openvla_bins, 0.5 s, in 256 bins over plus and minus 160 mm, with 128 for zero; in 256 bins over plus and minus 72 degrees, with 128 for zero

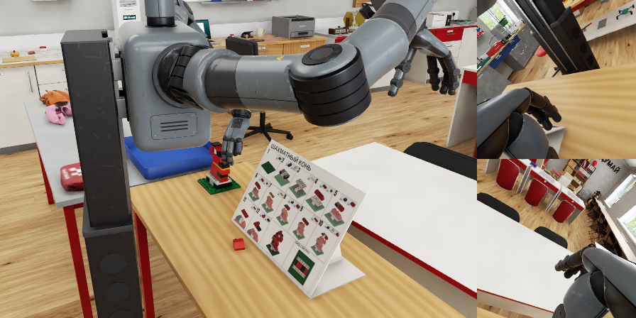R 382 -151 904, 0 91 41, 95 -12 27, 96, tips 17 -13 122, 29 106 123, 6 107 125, -18 107 121. L -23 -7 1457, 0 91 41, 29 -40 87, 61, tips 17 -6 124, 27 -84 125, 6 -82 124, -13 -40 66. Base. Camera 760, 0 -91 -40

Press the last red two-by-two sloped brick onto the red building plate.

128 128 128 128 128 128 255 128 128 128 128 128 128 128 128 128 128 128 128 129 187 65 128 71 103 155 128 127 128 128 127 128 128 126 128 128 128 128 128 128 128
